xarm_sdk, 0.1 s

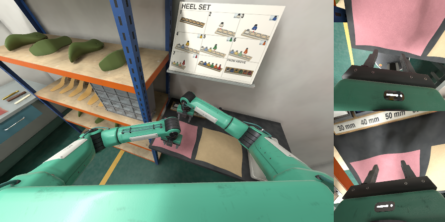R 616 -139 66, 2 -1 -100, -36 -93 0, 66. L 418 -33 74, 1 0 -100, -34 -94 -1, 66. Base. Camera 133 -3 730, 65 -1 -76, -2 -100 0
right.set_servo_cartesian([616.3, -138.8, 66.2, 179.9, -1.5, -20.9])
right.set_gripper_position(514)
left.set_servo_cartesian([417.8, -33.2, 74.0, -179.6, -0.3, -19.9])
left.set_gripper_position(509)
base.move(0.0, 0.0, 0.0)

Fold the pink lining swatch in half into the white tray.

right.set_servo_cartesian([619.1, -117.1, 61.2, 179.9, 0.1, -20.9])
left.set_servo_cartesian([417.7, -37.4, 65.1, -179.7, -0.3, -20.9])
